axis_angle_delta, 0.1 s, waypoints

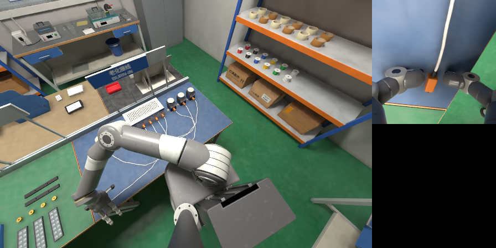R 171 627 805, -12 15 -98, -91 -42 5, 23, tips 0 -24 157, 30 117 163, 0 22 159, -30 119 162. Base. Camera 2 131 1783, 46 -20 -86, -39 -92 0

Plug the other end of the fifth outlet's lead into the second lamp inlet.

position: 0.0 -0.1 -0.1; rotation: -0.18 0.26 -0.95 0.8; gripper: 2.3; thumb: 0.0 0.0 0.0; index: 0.0 0.7 -0.6; middle: 0.0 -0.1 0.1; ring: 0.0 0.4 -0.4
base: 0.0 0.0 0.0
